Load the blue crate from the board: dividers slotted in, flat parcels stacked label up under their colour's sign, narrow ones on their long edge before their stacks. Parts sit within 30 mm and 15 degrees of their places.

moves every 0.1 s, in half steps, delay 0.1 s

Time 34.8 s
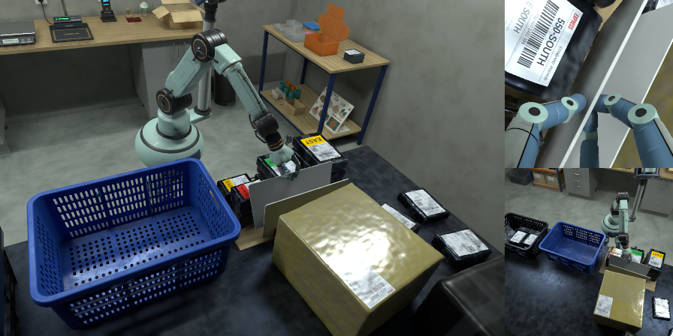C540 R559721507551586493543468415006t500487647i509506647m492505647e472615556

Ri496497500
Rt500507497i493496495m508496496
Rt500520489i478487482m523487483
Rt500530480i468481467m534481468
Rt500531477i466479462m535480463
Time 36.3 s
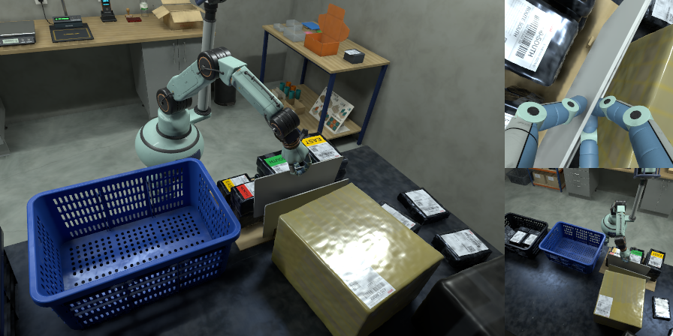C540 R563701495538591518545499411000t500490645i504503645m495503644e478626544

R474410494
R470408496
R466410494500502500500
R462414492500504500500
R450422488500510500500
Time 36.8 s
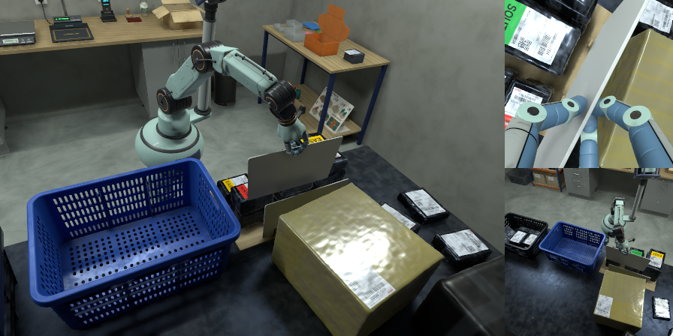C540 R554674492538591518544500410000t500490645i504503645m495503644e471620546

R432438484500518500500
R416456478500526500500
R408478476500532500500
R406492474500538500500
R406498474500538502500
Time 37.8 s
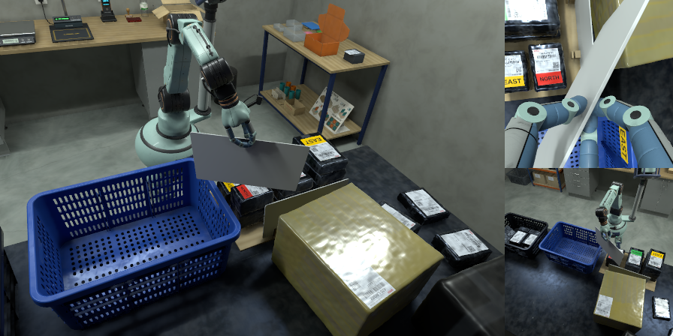C540 R509664478543590494487500401000t500490645i504503645m494503644e448604561

R410500474500538502500
R408500474500538502500
R408500472500536502500
R408500472500538502500
R408500472500538500500
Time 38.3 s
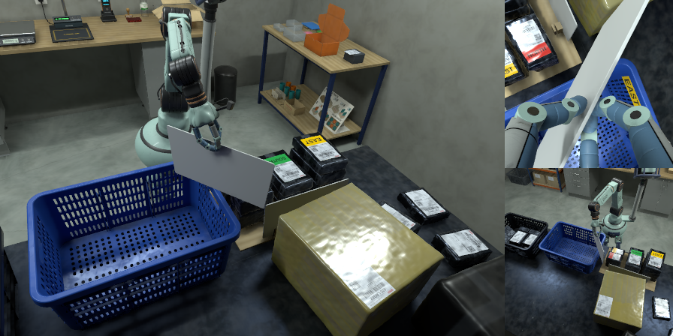C540 R484664469538591481453501412000t500490645i504503645m495503644e442601567

R408500472498538500500
R408498472498538502500
R408498472500538502500
R408500472500538502500
R410502472500536502500
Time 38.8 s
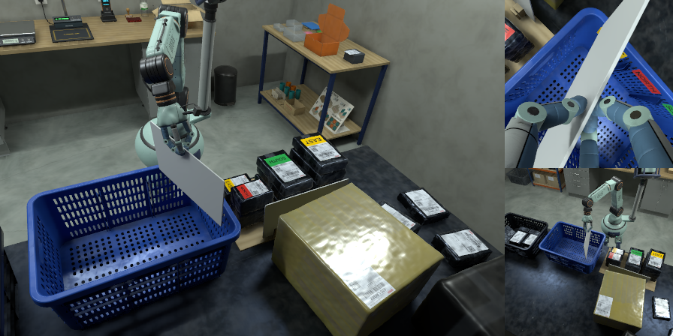C540 R458664460529590468425501434000t500490645i504503645m494503644e438600568

R412506472500536502500
R428524478500530502500
R460546488500518500500
R484546494498508500500
R496524498
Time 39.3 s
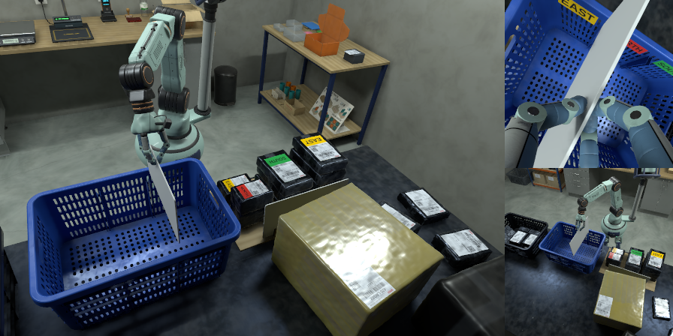C540 R440672454520591462411501455000t500490645i504504645m494503644e436601564

hold
hold
hold
R502506496500498504500
R504510494498494506500
R504508496
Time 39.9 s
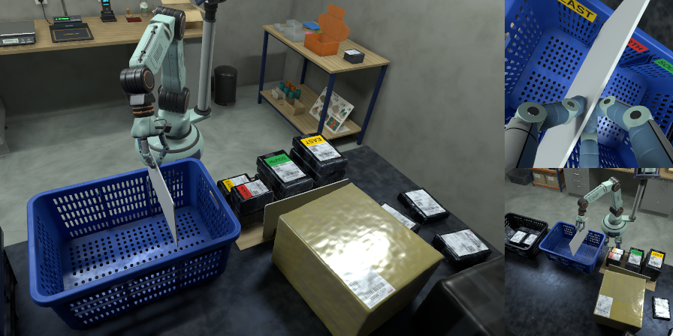C540 R440673454518591462411499455000t500490645i504504645m494503644e436601564

hold
hold
hold
R498506498
R498514498
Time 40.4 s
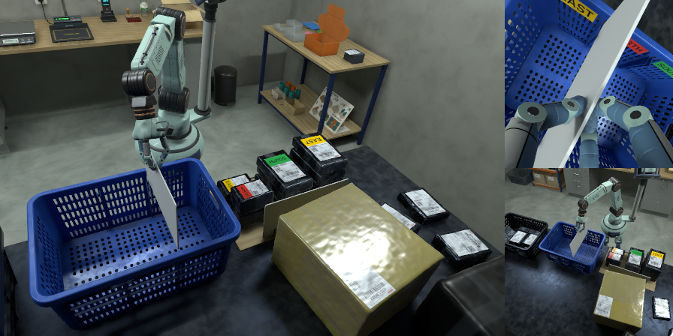C540 R440675453518591462412497453000t500490645i504504645m494503644e436601563

R498522498
R500524498
R500524500
R500524502
R500516500
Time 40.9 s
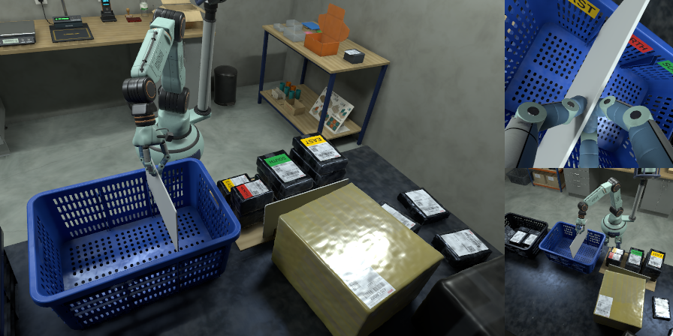C540 R440681453518591462412498453000t500490645i504504645m494503644e436602562

hold
hold
hold
R500526502
R500556502498500500500
R502572502
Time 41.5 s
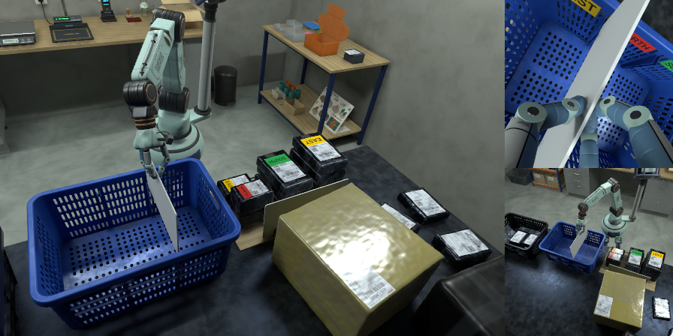C540 R440684453518591461412497453000t500490645i504504645m494503644e436602561

R502578502
R500586502
R500590502
R500594502
R500588500
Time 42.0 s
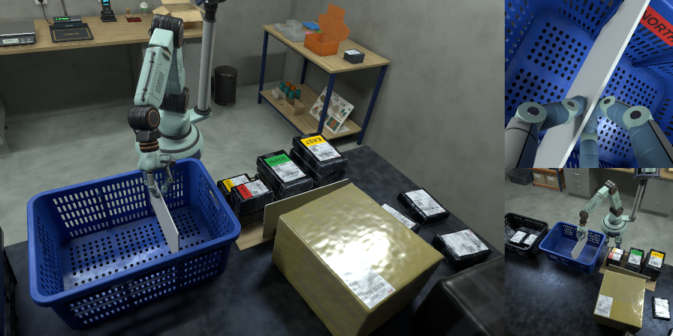C540 R440707453518590461412497453000t500490645i504504645m494503644e436605553

R500574500
R500554500
R500542502
R502532502
R502518500
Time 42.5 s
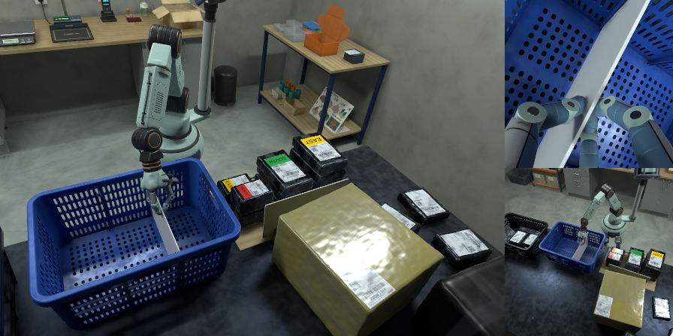C540 R440726453517590461411497454000t500490645i504504645m495504644e436611543

hold
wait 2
Rt500516491i480488485m520488485
Rt500499500i499500500m501500500
Rt500498500i502501500m498501500
Rt500496500i503502500m497502500
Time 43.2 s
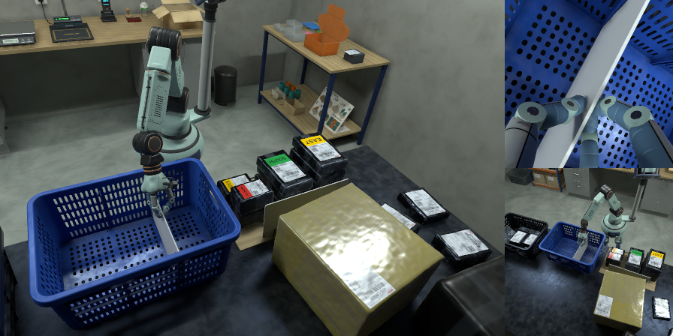C540 R440728453517590461411497454002t500489645i505505646m493505645e436612542

Rt500491500i510505500m492504500
Rt500490501i512505500m491504501
Rt500494501i512505500m490504501
Ri506502501m494502501
hold
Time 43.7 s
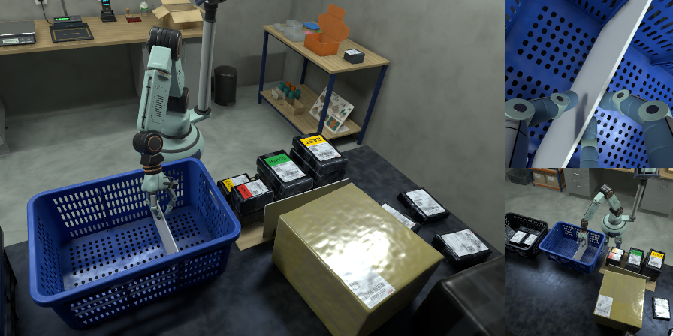C540 R440728453517590461411497454025t500479646i517511646m483510646e436611542

hold
R502454502500498500500t500502499i498498499m503499499
R506408502500496500500t500509497i490494495m511494495
R528394510500488500500t500504499i495497498m505498498
R556406518500480498500t500509496i488493494m511494494
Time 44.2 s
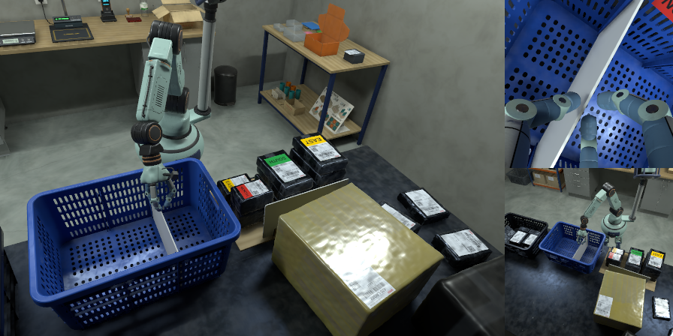C540 R443712454519590461414497450013t500485644i512507644m488507644e436606551

R586434526500468496500t500496502i504503503m495503503
R608462532500458496500
R616478534500456496500
R618482536500454494500
R622484538500452494500
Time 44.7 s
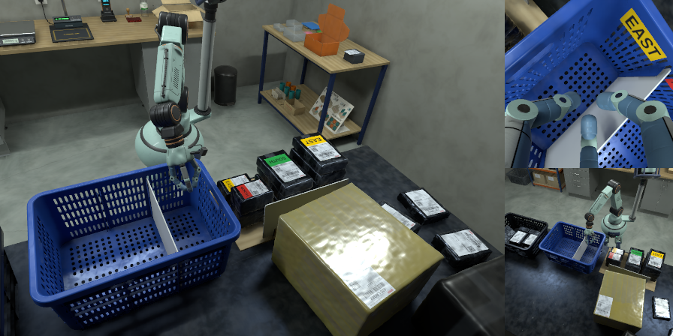C540 R468701463533589469434498425021t500481646i516510646m484509646e440603559

R624486536500454494500i501500500
R624490534500454494500
R622494532500454496500
R624500532500454498500
R626506533500456498500
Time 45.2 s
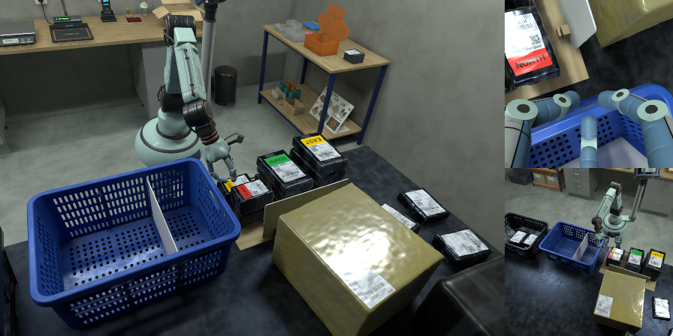C540 R502698474545588486472499404022t500481646i517510647m484510646e446605558

R624512530500458500500
R626514529500458500500
R626520529500458502500
R626524529500460502500
R626524529500462502500
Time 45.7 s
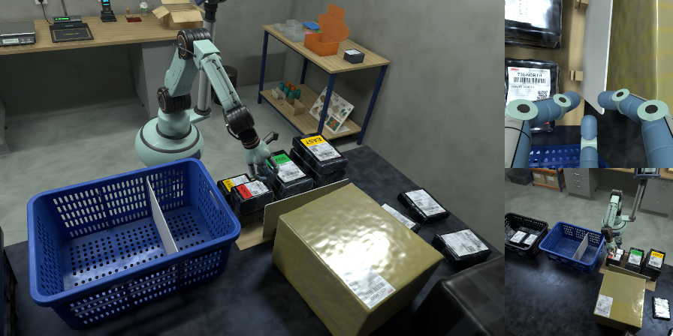C540 R536701483545589504511499401022t500481646i517510647m484510646e459612549

R624524526500462504500
R624524526500462504500
R616524524500464502500
R572516516500476500500
R524504506
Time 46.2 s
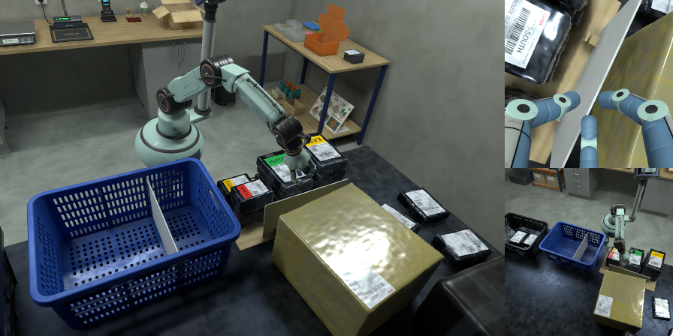C540 R568708492537591519545500411022t500481646i517510647m484510646e481631540

R500496502500500498500
hold
R504506496500500498500
R522534490506500488500
R538562484510500480500
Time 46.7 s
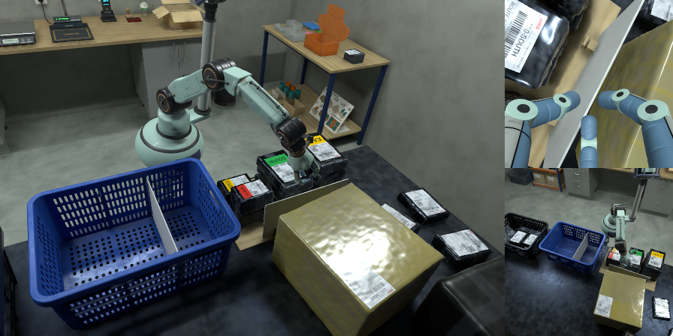C540 R570709492539590520546500411022t500481646i517510647m484510646e483634539

R534570484508502482500
R522560490504502490500
R508548496502500494500
R502538500
R498522500
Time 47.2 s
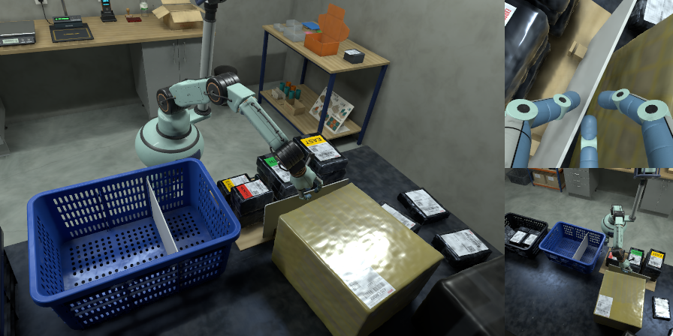C540 R576725489549584525545500411022t500481646i517510647m484510646e487645533

R500508500
R500500500
hold
Rt500505500i496498500m504498500
hold
Rt500505500i496497500m504497500
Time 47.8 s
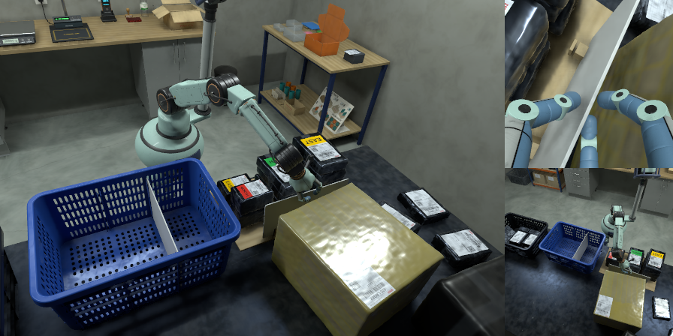C540 R576727489549584525545500411019t500483647i515509647m485509647e487646533

Rt500505500i496497500m504497500
Rt500505500i496497500m504497500
Rt500503500i495498500m504498500
Rt500499500i495498500m505498500
Ri495497500m505497500
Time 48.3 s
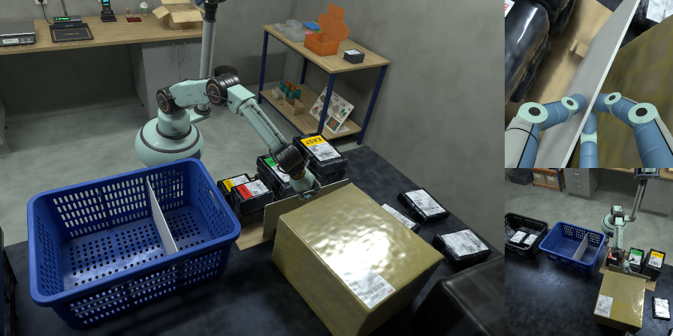C540 R576727490549584525545500411007t500488647i510506647m490506647e487646533

Ri495496499
Rt500508496i492495495m507495495
Rt500521489i478487482m522487482
Rt500531479i467481466m533481466
R500498500t500533476i465479461m536480461
R500488500i465479462m535480462
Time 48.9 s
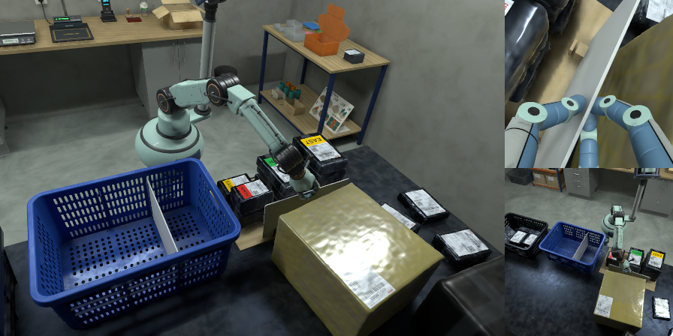C540 R576727489549584525545500411000t500489646i505503645m495503646e487646533

R500474500t500531477i466479463m535480463
R496448498
R490426496
R480410496
R472408498
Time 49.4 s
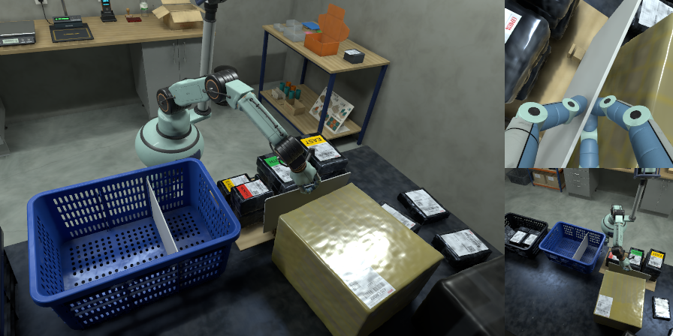C540 R575716489549584525545500411000t500490645i505503645m495503645e485642534

R464404500
R456404500
R452402500
R452404502
R450402502
